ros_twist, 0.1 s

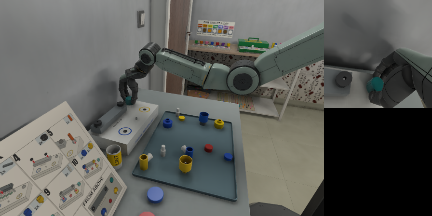R 826 -218 881, 0 1 -100, 78 -63 0, 32, tips 19 29 148, 31 80 150, 8 80 150, -13 49 74. Base. Camera 581 572 1291, 10 -87 -49, -99 -13 4

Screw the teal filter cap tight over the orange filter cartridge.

twist: {linear: {x: 0.009, y: 0.000, z: 0.001}, angular: {x: 0.02, y: -0.04, z: -1.05}}
gripper: {position: 0.017}
thumb: {thumb_x: 0.000, thumb_y: 0.000, thumb_z: 0.000}
index: {index_x: 0.000, index_y: 0.000, index_z: 0.000}
middle: {middle_x: 0.000, middle_y: 0.000, middle_z: 0.000}
ring: {ring_x: 0.000, ring_y: 0.011, ring_z: -0.017}
cmd_vel: {linear: {x: 0.000, y: 0.000}, angular: {z: 0.00}}
